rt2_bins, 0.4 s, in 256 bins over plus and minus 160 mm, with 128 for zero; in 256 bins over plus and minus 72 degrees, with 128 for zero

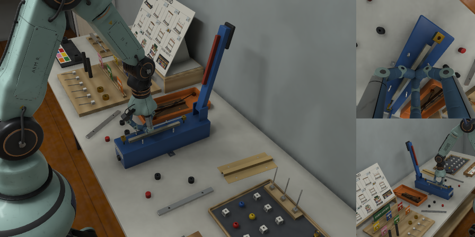R 354 67 105, 0 0 -100, 0 100 0, 0, tips 0 -9 132, 6 3 132, -6 3 132. Base. Camera 13 -769 863, 39 68 -62, 87 -49 0

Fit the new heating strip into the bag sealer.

0 128 128 121 128 128 128 255 128 128 128 128 128 128 128 128 128 128 128 128
